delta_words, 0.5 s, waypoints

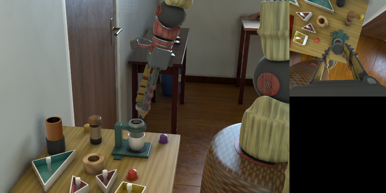R 3 466 1081, -27 96 -3, -12 0 99, 45. Camera 646, 0 39 92, 100 0 0

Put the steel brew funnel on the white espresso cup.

R left 19 down 18 near 1 ccw 1 close 4
